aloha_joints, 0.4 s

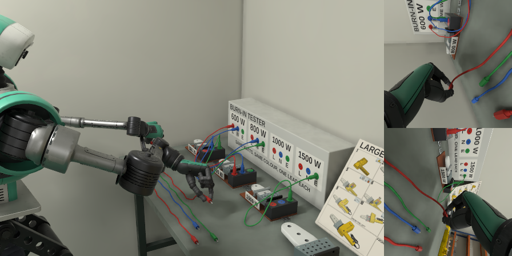R joints 67 28 -84 83 11 -103 50, 554 -237 885, -12 -75 -65, 98 -20 4, 1, tips 14 35 125, 16 59 126, 7 44 65, -10 41 58, -21 41 53. L joints 56 31 -64 75 -3 -70 25, 659 287 886, 19 74 -65, -98 19 -7, 2, tips 14 -34 125, 16 -57 127, 7 -44 66, -10 -41 58, -21 -40 53. Torso joints 293. Base. Camera -184 -1204 1559, 54 77 -34, 81 -58 -2
[0.977, 0.548, -1.113, 1.305, -0.054, -1.219, 0.434, 0.02, 0.014, -0.034, 0.125, 0.016, -0.057, 0.127, 0.007, -0.044, 0.066, -0.010, -0.041, 0.058, -0.021, -0.040, 0.053, 1.162, 0.488, -1.475, 1.454, 0.184, -1.806, 0.869, 0.01, 0.014, 0.035, 0.125, 0.016, 0.059, 0.126, 0.007, 0.044, 0.065, -0.010, 0.041, 0.058, -0.021, 0.041, 0.053, 0.293, 0.000, 0.000, 0.000]

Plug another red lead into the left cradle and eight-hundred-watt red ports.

[0.983, 0.545, -1.109, 1.315, -0.048, -1.237, 0.424, 0.00, 0.015, -0.041, 0.123, 0.017, -0.051, 0.124, 0.007, -0.044, 0.067, -0.010, -0.041, 0.059, -0.021, -0.041, 0.054, 1.170, 0.482, -1.468, 1.459, 0.188, -1.822, 0.858, 0.00, 0.015, 0.042, 0.123, 0.016, 0.054, 0.124, 0.007, 0.044, 0.067, -0.010, 0.042, 0.060, -0.021, 0.041, 0.054, 0.293, 0.000, 0.000, 0.000]
